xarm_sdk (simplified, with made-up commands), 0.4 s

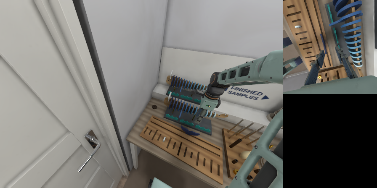R 502 18 180, 1 -1 -100, 100 -4 1, 45. Base. Camera -4 172 699, 69 34 -64, 44 -90 0
arm.set_servo_cartesian([502.3, 17.8, 180.0, 179.6, 0.3, 87.8])
arm.set_gripper_position(280)
base.move(0.0, 0.0, 0.0)

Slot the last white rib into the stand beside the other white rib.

arm.set_servo_cartesian([438.2, 83.3, 139.6, 180.1, -0.1, 86.3])
base.move(-0.1, 0.0, 0.0)
